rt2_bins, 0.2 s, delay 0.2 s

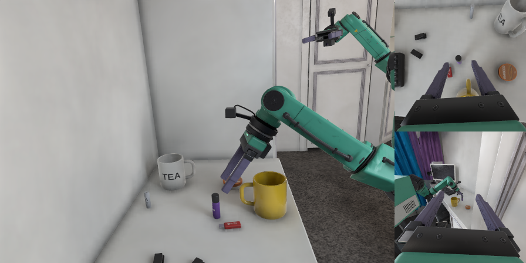R 453 -60 411, -19 98 -7, 98 19 -10, 80. L 342 515 98, 36 43 -82, 77 -64 0, 56. Camera -126 927 420, 78 -56 -29, -60 -79 -9

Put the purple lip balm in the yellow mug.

0 128 128 128 128 128 128 0 133 135 115 128 128 128 76
